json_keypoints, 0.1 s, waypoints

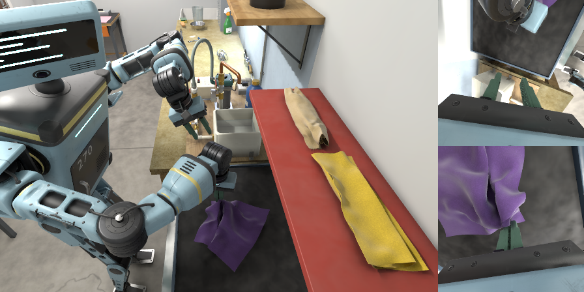R 547 -76 29, 4 1 -100, -99 11 -4, 2. L 476 51 213, 41 6 -91, -90 -14 -42, 40. Base. Camera 590 -599 746, -6 74 -67, 100 9 0
{"right": {"points": [542.0, -77.1, 148.9, 558.3, -77.1, 29.5, 536.3, -74.7, 28.5]}, "left": {"points": [426.1, 43.5, 322.3, 448.4, 47.1, 200.6, 502.7, 55.3, 225.8]}, "base": [0.0, 0.0, 0.000]}

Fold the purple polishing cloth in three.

{"right": {"points": [529.3, -81.5, 147.1, 543.3, -80.3, 27.3, 518.7, -81.7, 26.9]}, "left": {"points": [424.9, 42.5, 321.3, 448.7, 46.8, 200.0, 502.7, 54.7, 225.9]}}
